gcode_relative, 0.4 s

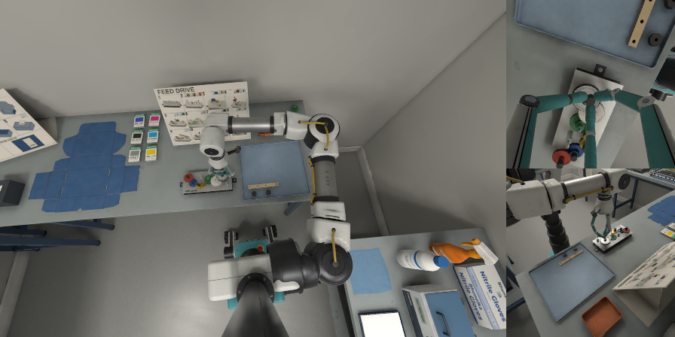R 443 82 902, 0 -1 -100, -97 23 0, 10, tips 0 -12 199, 10 5 199, -10 6 199. Base. Camera 107 -10 1790, 36 -4 -93, -12 -99 0

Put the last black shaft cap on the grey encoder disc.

G91 G1 X1.3 Y6.8 Z-3.3 A0.0 B0.0 C0.0 S0.0
